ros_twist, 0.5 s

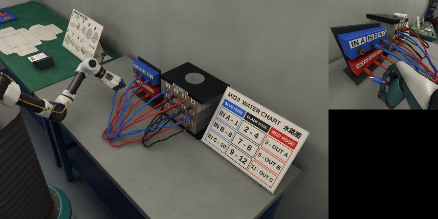R 567 -455 961, 47 -8 -88, -18 -98 0, 0, tips 18 35 106, 19 55 108, 7 45 63, -10 43 56, -22 42 51. Base. Camera -730 -1210 2010, 72 27 -64, 36 -93 1

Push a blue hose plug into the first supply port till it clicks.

twist: {linear: {x: 0.034, y: -0.047, z: 0.058}, angular: {x: -0.02, y: -0.07, z: -0.53}}
gripper: {position: 0.000}
thumb: {thumb_x: 0.000, thumb_y: 0.000, thumb_z: 0.000}
index: {index_x: 0.000, index_y: 0.000, index_z: 0.000}
middle: {middle_x: 0.000, middle_y: 0.000, middle_z: 0.000}
ring: {ring_x: 0.000, ring_y: 0.000, ring_z: 0.000}
little: {little_x: 0.000, little_y: 0.000, little_z: 0.000}
cmd_vel: {linear: {x: 0.000, y: 0.000}, angular: {z: 0.000}}
